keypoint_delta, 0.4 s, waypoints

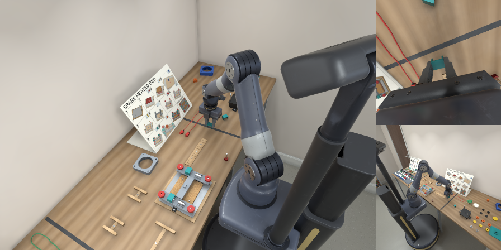R 67 881 905, -1 100 1, 83 1 -56, 29. Base. Camera 1753, -4 70 72, 100 6 0

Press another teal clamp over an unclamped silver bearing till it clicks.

R486447440528500487473499511 B500500500
